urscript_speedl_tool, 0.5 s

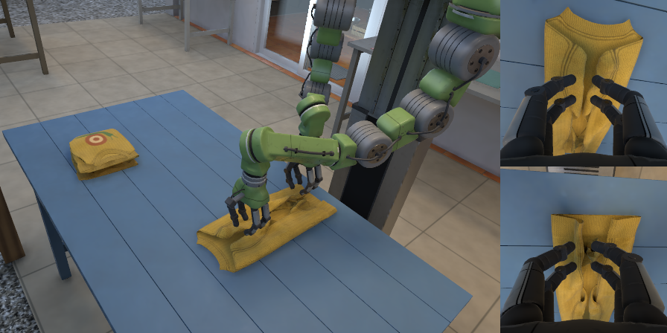R 231 711 914, 4 100 -5, 69 -7 -72, 23, tips 18 -20 147, 18 20 147, -18 20 147, -18 -19 147. L 61 709 728, -2 100 1, -74 -3 68, 23, tips 18 19 147, 18 -19 147, -18 -20 147, -18 19 147. Base. Camera 775, 6 58 81, 99 -10 0

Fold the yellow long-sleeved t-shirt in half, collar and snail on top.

speedl(in_tool([-0.037, -0.023, -0.022, 0.04, -0.01, -0.24]), a=5) # right
rq_move(195) # right
set_thumb([0.000, -0.002, 0.000]) # right
set_index([0.000, 0.002, 0.000]) # right
set_middle([0.000, 0.002, 0.000]) # right
set_ring([0.000, -0.002, 0.000]) # right
speedl(in_tool([0.017, -0.024, -0.016, 0.04, 0.01, -0.40]), a=5) # left
rq_move(192) # left
set_thumb([0.000, 0.003, 0.000]) # left
set_index([0.000, -0.003, 0.000]) # left
set_middle([0.000, -0.002, 0.000]) # left
set_ring([0.000, 0.002, 0.000]) # left
set_base([0.000, 0.000, 0.000])
